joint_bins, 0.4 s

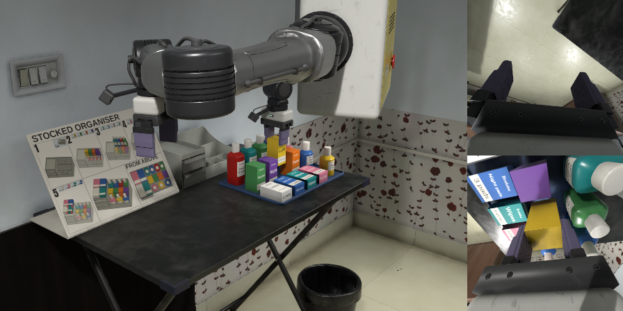R joints 72 85 -117 127 58 -56 -15, 275 -413 895, 0 0 -100, 92 -39 0, 46. L joints 97 81 -101 138 88 -87 57, 331 342 1109, 0 0 -100, 0 -100 0, 94. Torso joints 437. Base. Camera -176 1343 1467, 31 -89 -33, -95 -32 -1

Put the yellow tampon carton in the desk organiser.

138 136 140 136 145 111 118 119 128 128 128 128 128 128 128 255 128 128 128 128
